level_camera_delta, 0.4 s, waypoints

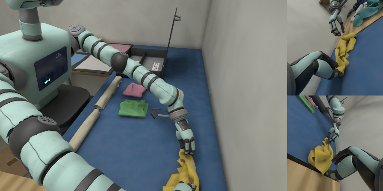R 102 469 185, 28 95 13, 52 -26 81, 26, tips 13 20 105, 18 58 106, 3 59 105. L 147 507 369, 11 96 -25, -38 27 88, 0, tips 13 -35 104, 18 -46 105, 3 -45 104. Base. Camera 527, 0 58 81, 100 0 0

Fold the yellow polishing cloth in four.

R500500500500500500501t500500500m500501500 L500477510500498500500t501489496i499508497m500502500 B500500500
